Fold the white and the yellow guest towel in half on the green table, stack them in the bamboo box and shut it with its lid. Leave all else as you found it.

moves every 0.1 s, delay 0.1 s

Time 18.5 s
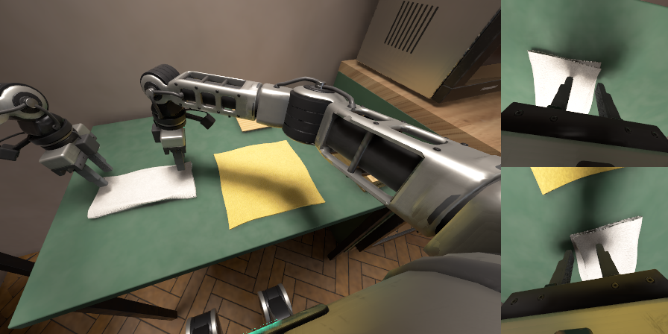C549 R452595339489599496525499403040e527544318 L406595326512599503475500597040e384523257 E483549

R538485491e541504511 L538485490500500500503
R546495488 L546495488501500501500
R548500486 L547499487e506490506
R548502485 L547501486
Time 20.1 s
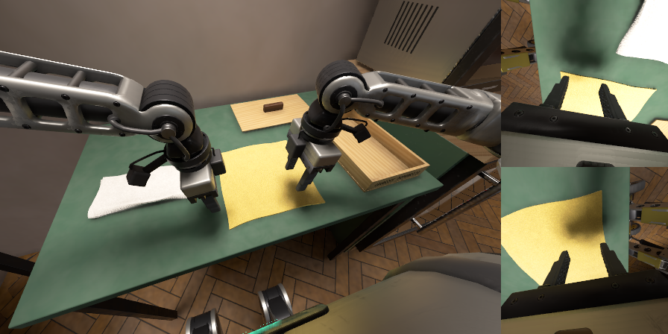C549 R530588317487599499525502403054e606542300 L483588304511599505475498597053e412511281 E483549

R520524494 L520524494
R509517497 L509518498
R503506499 L503506500e503499501
hold
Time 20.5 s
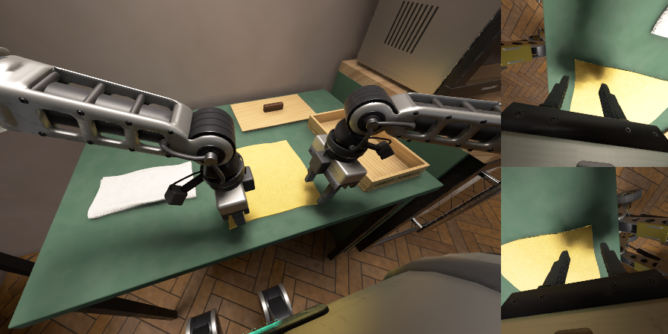C549 R540596313488599499525502403054e615540290 L494595301511599505475498597053e422514286 E483549

hold
R502511499 L502511498
R504521498 L504522497
R503522499 L503522498
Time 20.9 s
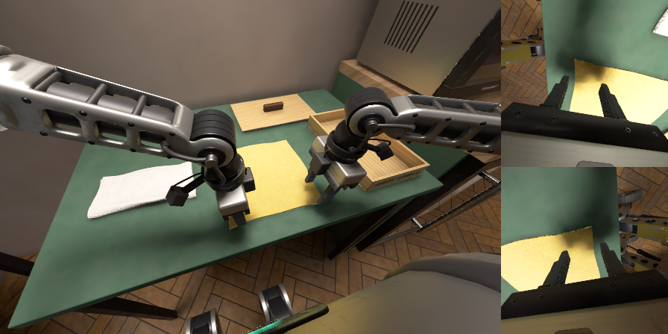C549 R541597313488599499525502403054e615540290 L494597301511599505475498597053e423514286 E483549

R501516500 L501516500
R500508501 L500508501
R500502502500500500487 L500502502501500500487
R499503504 L499503504500500500500
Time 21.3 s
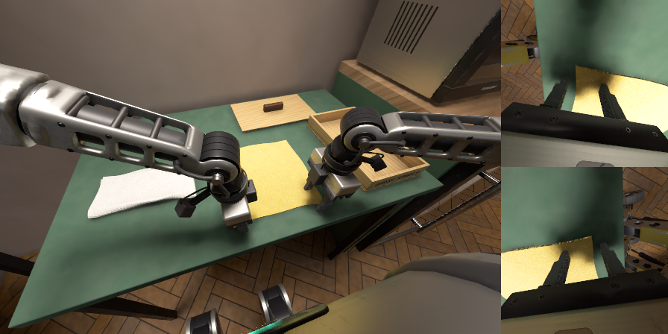C549 R541604313488599499525502403054e615541289 L495604301511599505475498597053e425518288 E483549

R499502503499500500484 L499502504499500500486
R499502504 L498502505
R499502504499500500490 L499502504499500500490
R498502506500500500490 L498502506499500500490
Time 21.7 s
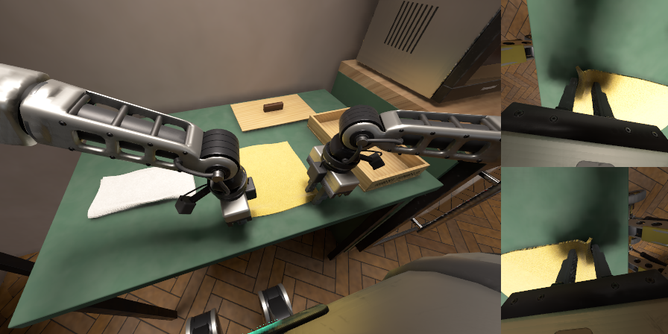C549 R541604315488599500525503403027e615542290 L495604302511599506475497597026e425518288 E483549

R498502505500500500492 L498502505500500500492
R498502505500500500492 L498502505500500500492
R499502503 L499502503
R499501503 L499501503
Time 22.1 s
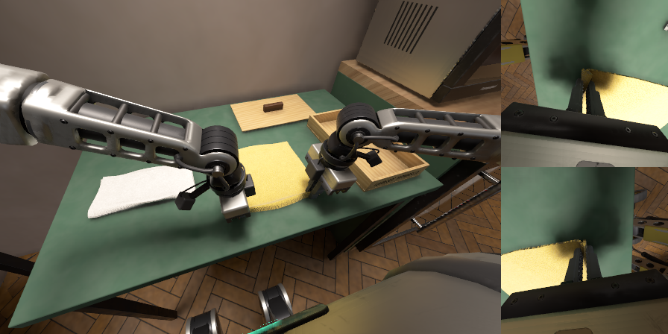C549 R540604317488599500525503403008e614542291 L494604304511599506475497597007e425519288 E483549

R499499503 L499499502
R499492503499500500500 L499492503
R499484504 L499484504499500499500
R499480504499500500500 L498480504498500499500
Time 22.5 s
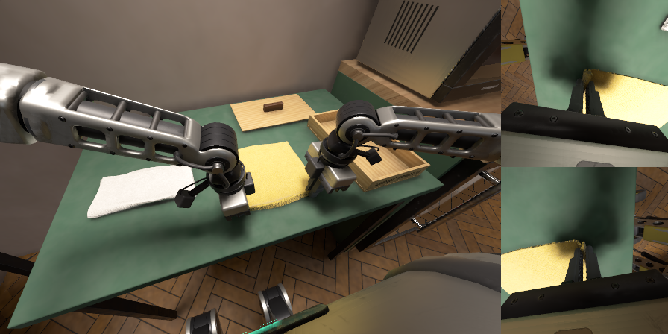C549 R540602317488599499525502403007e614542291 L494602305511599505475498597006e424518287 E483549

R499481503498500500495 L498480503
R499488502 L500488502499500500500
R500496500
L500500500
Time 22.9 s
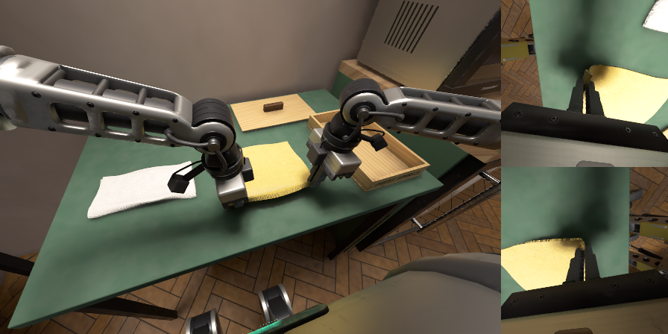C549 R540595319488599497525500403005e613541293 L494595306512599503475500597006e422515286 E483549

hold
hold
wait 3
R497485511e494496508 L497485511
R494470523e488494516 L493470523
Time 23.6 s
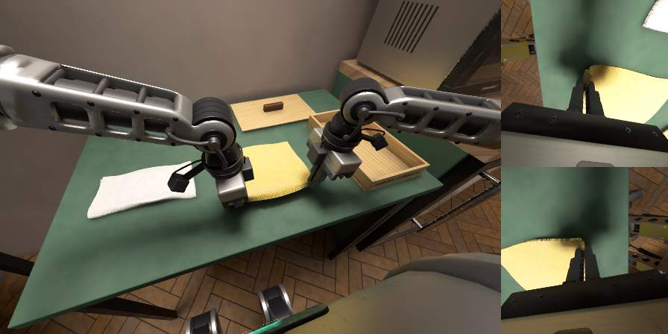C549 R540595319488599497525500403005e613541292 L494595306512599503475500597006e422515286 E483549

R491470532 L491470532
R490478537 L490478537
R490490540 L489490540
R489502541 L489503541
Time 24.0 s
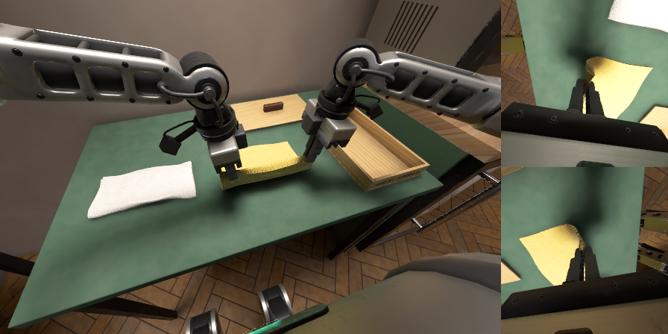C549 R536583332488599497525500403005e606540301 L490583319512599503475500597006e421512285 E483549

R490516538 L490516537
R492525532 L492524531
R494529523 L494528523
R496529515 L496529515
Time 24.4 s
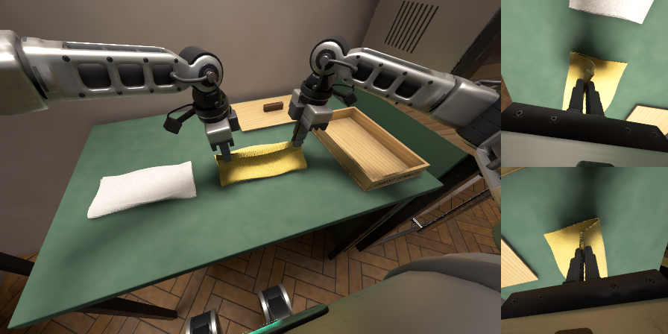C549 R532588348488599496525499403005e597543309 L486588335512599502475501597006e426520288 E483549

R498528509 L498528509
R499525505 L499524505
R500516502 L499515503
R500507501500500500516 L499507502500500500514
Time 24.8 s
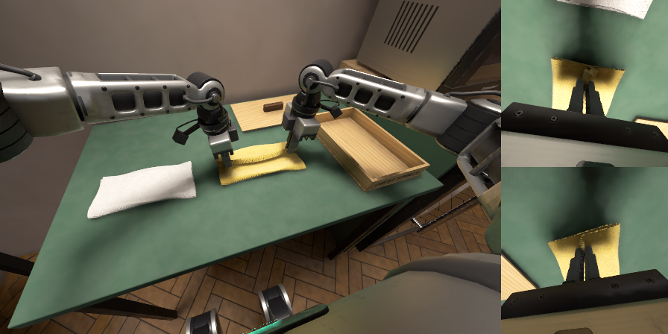C549 R531600353488599497525500403005e594548310 L485600340512599503475500597006e429527290 E483549

R500502504 L499502504
R498501508500500499530 L498500508500500500517
R496497512 L497497511
R495494514500500500506 L496495514500500500506
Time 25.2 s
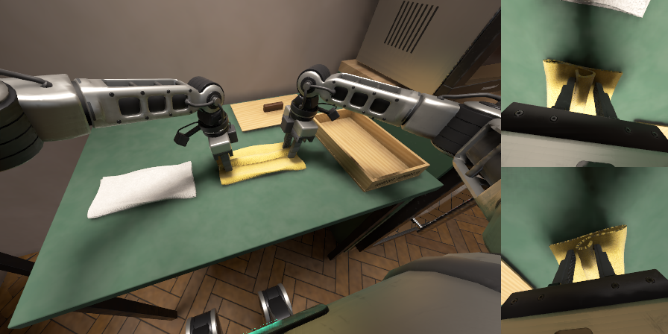C549 R531602355489599497525500403035e592548310 L484602342512599503475500597034e430529290 E483549

R496491517 L496492517
R496491516 L496491516
R497494510 L497494510
R499498503 L499498503
